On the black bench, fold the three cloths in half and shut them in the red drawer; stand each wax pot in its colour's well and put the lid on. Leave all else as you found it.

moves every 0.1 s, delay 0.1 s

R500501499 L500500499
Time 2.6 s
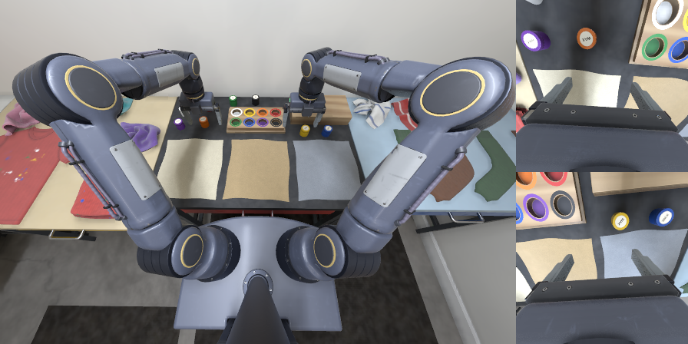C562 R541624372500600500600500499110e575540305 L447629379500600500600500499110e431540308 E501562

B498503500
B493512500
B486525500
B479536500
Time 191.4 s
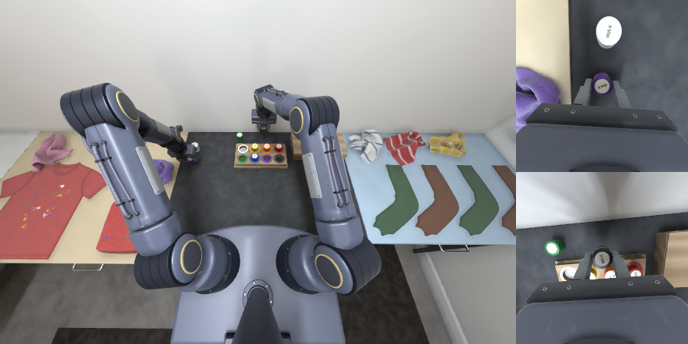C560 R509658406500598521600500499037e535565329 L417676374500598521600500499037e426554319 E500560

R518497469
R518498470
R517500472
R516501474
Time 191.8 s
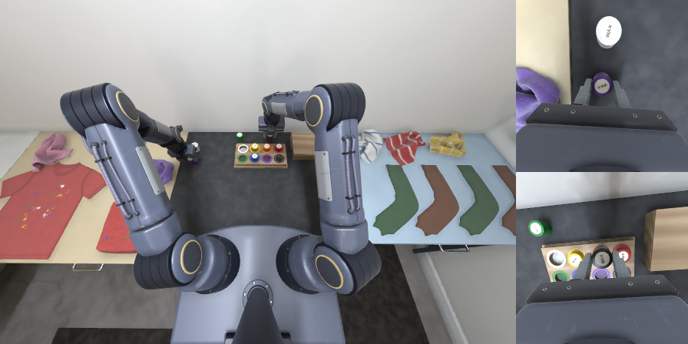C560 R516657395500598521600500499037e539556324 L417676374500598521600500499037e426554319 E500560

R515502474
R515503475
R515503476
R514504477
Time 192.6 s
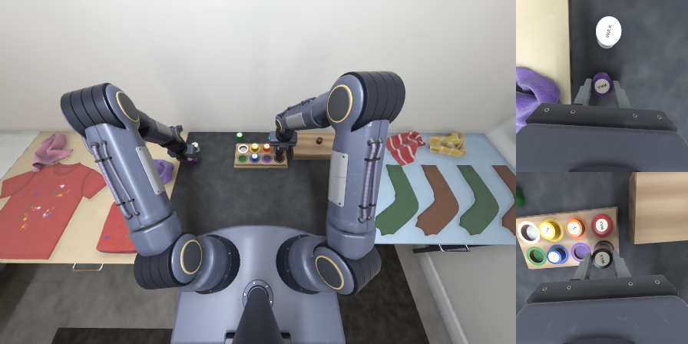C560 R527660377500598521600500499037e546545315 L417676374500598521600500499037e426554319 E500560

R501513497
R501513498
R501512498
R501510499
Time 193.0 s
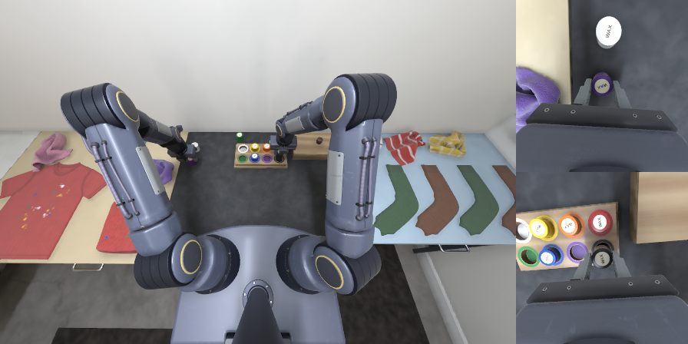C560 R527665376500598521600500499037e545547317 L417676374500598521600500499037e426554319 E500560

R501506499
hold
hold
R500502499
R501505499
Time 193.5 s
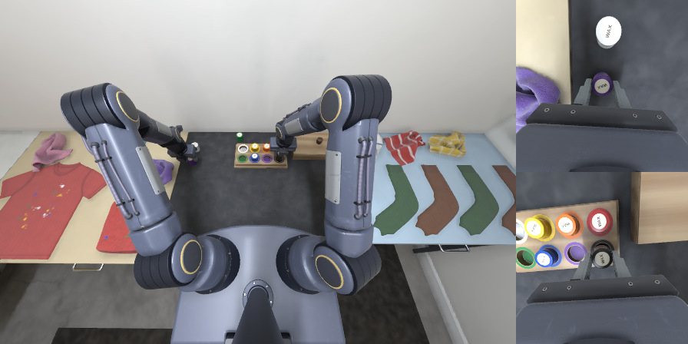C560 R527667376500598521600500499037e544548318 L417676374500598521600500499037e426554319 E500560

R501507499
R501507499
R501506499
R501506499
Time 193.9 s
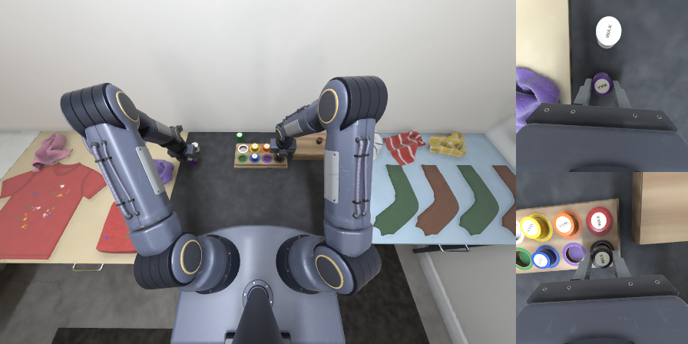C560 R528670376500598521600500499037e543550320 L417676374500598521600500499037e426554319 E500560

R501507499
R500507498
R500506499
R500505499
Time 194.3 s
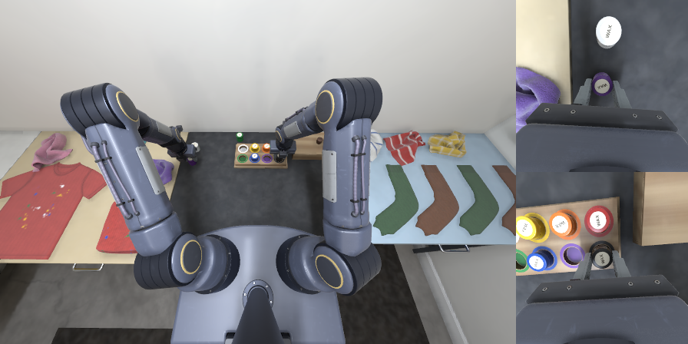C560 R528672376500598521600500499037e542552321 L417676374500598521600500499037e426554319 E500560

hold
hold
R501501498
hold
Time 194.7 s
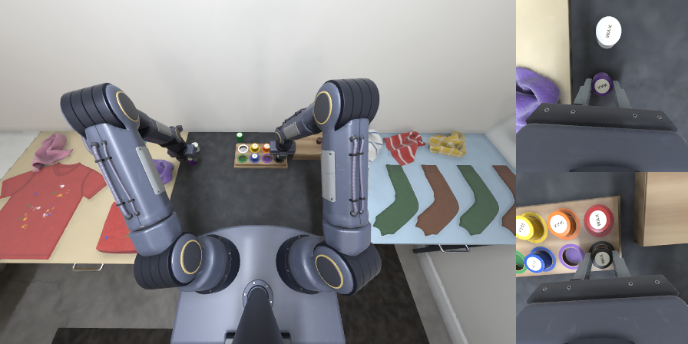C560 R528673376500598521600500499037e542552321 L417676374500598521600500499037e426554319 E500560

R501501499500500500516
hold
hold
hold
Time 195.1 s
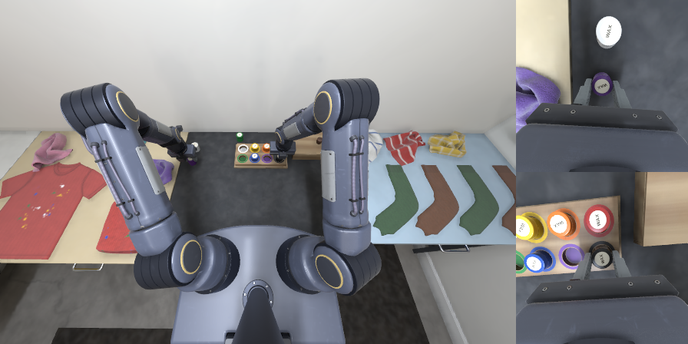C560 R528673376500598521600500499045e542552321 L417676374500598521600500499037e426554319 E500560

hold
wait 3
R500496499 L501495499
R501491499 L502489499
R502487498 L502483499
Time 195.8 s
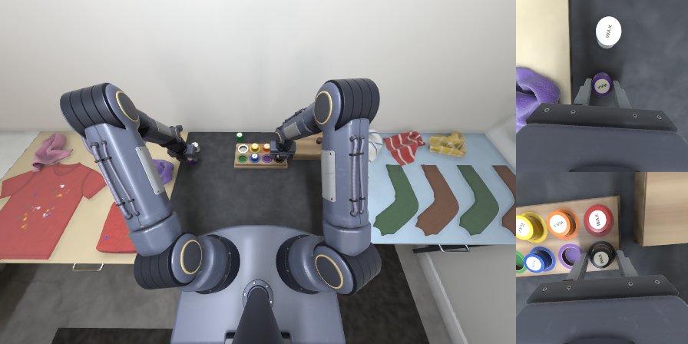C560 R528673376500598521600500499053e543552321 L417676374500598521600500499037e426554318 E500560

R502486499 L503481499
R502486499 L503480499
R504486500 L503480499
R510488500 L504482499
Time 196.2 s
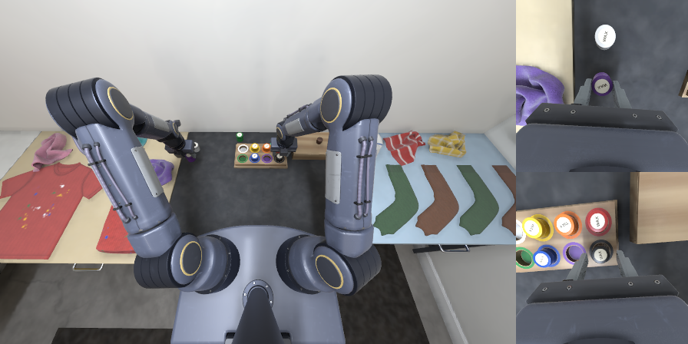C560 R528666376500598521600500499053e545548318 L417667374500598521600500499037e427549314 E500560

R518490501 L505486499
R525491502 L511491500
R529491503 L517495499
R532491504 L523497499
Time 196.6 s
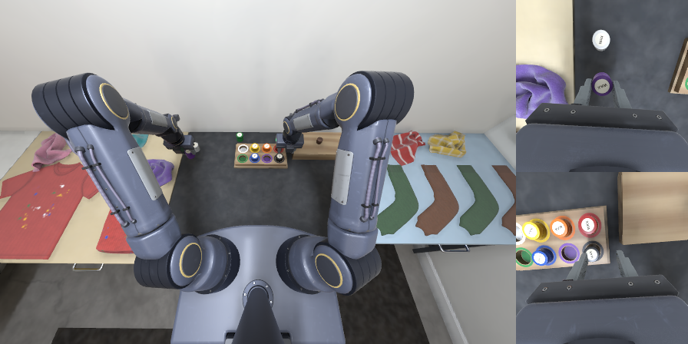C560 R535661377500598521600500499053e551545316 L420661374500598521600500499037e430545311 E500560

R534491504 L526498498
R533492504 L529499498
R531493504 L532498499
R529495504 L534498499
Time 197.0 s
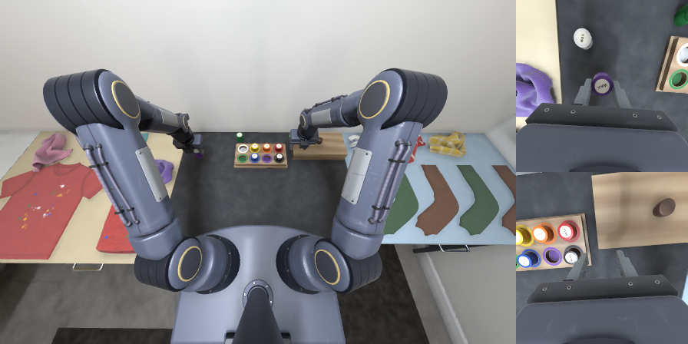C560 R549657379500598521600500499053e560544313 L431660374500598521600500499037e436543311 E500560

R528497503 L536499499e526497501
R528498503 L536499499e527498501
R528498503 L536499498e525499499
R527498503 L536499498e524500499
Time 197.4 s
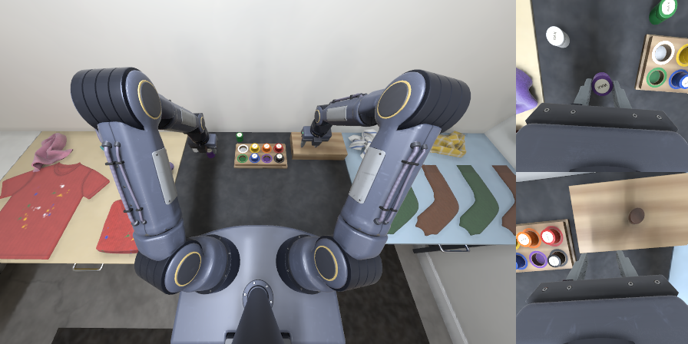C560 R562655381500598521600500499053e568544312 L446659374500598521600500499037e447542311 E500560

R526498503 L536499498
R524498503 L534499499
R522498502 L533500499
R518499502 L532500499
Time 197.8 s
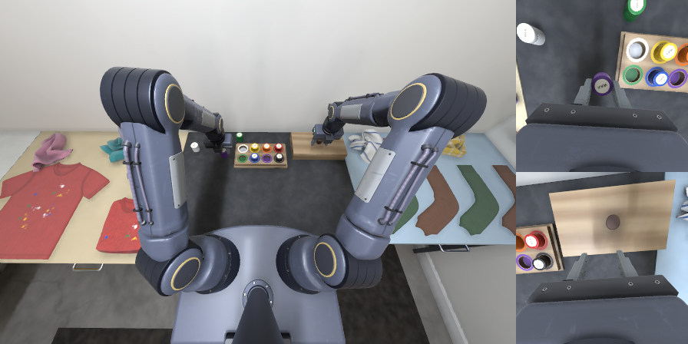C560 R574654383500598521600500499053e575546311 L464658374500598521600500499037e460542311 E500560

R514500501 L531501499
R508500500 L531501500
L533502500
L534502501
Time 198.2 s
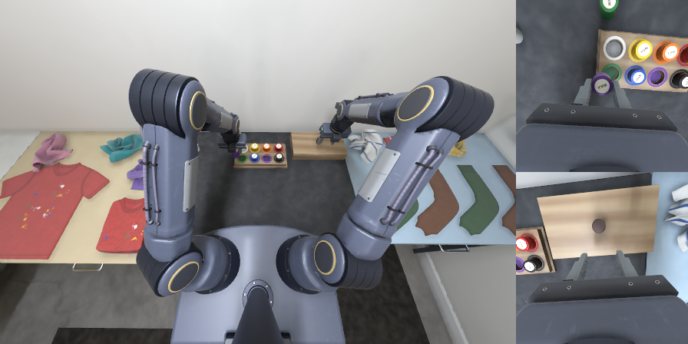C560 R580654384500598521600500499053e577547311 L478659374500598521600500499037e470543310 E500560

L532502501
L532502501
L532502501500500499500
L531502500
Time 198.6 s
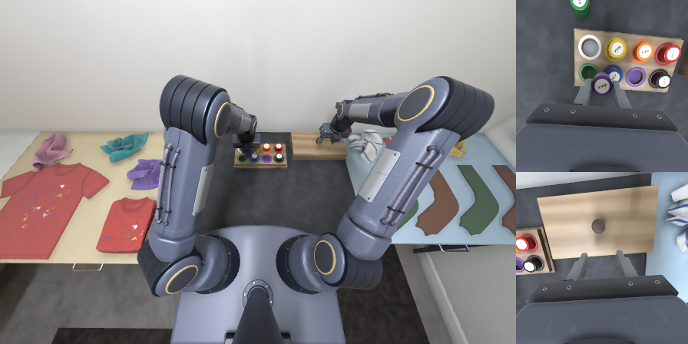C560 R580654384500598521600500499053e577547311 L493659375500598521600500499037e479547310 E500560

L528502500
L527502500
L523502501
L520502501
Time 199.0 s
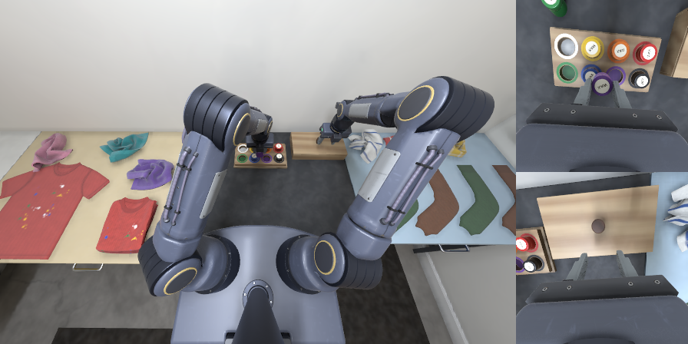C560 R580654384500598521600500499053e577547311 L504660375500598521600500499037e484549309 E500560

L516503500
L510506499
L503509499
L500511500
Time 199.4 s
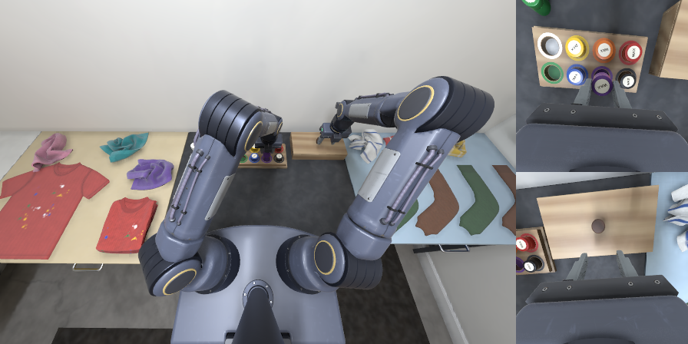C560 R580654384500598521600500499053e577547311 L511662376500598521600500499037e489552309 E500560

L500512499
L500511499
L500508499
L499504499
